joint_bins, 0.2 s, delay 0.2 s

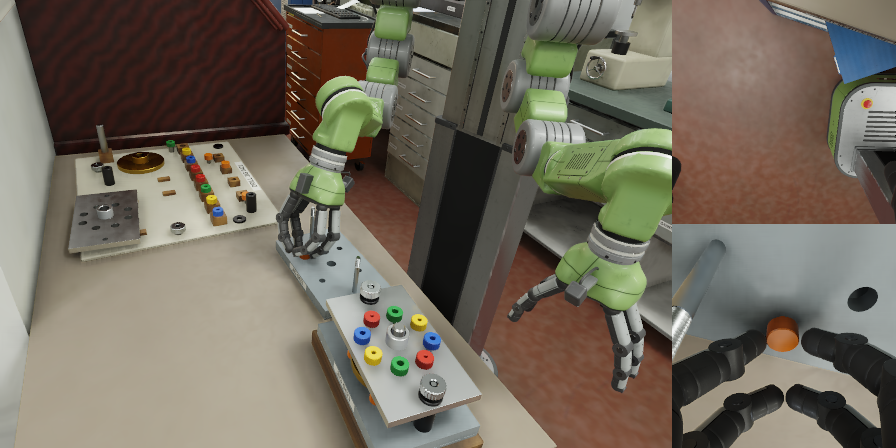R joints -35 -10 60 62 134 114 75, 515 60 48, 36 6 -93, -19 98 -1, 20, tips 18 -17 146, 18 18 146, -18 8 143, -18 -8 143. L joints 44 -24 81 58 115 154 161, 358 467 72, 0 0 -100, 0 -100 0, 126, tips 18 74 147, 18 -74 147, -18 -74 147, -18 74 147. Torso joints 737. Base. Camera 914 590 520, -57 -63 -53, -77 64 7

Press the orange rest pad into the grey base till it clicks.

128 128 130 128 126 132 126 51 128 129 128 128 126 128 128 128 129 128 128 129 128 128 128 128 128 128 128 255 128 128 128 128 128 128 128 128 128 128 128 128 128 128 128 128
